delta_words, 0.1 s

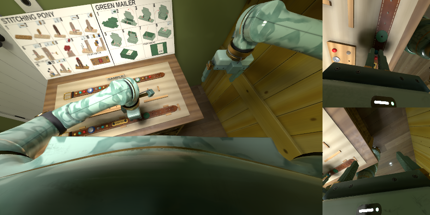R 242 370 298, 0 100 -1, 100 0 -1, 110. L -118 499 185, -1 100 0, 27 0 -96, 12. Base. Camera 1398, 0 92 40, 100 0 0

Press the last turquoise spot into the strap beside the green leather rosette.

R right 0 L right 9 down 2 near 4 tipaway 0 close 12 B500500500
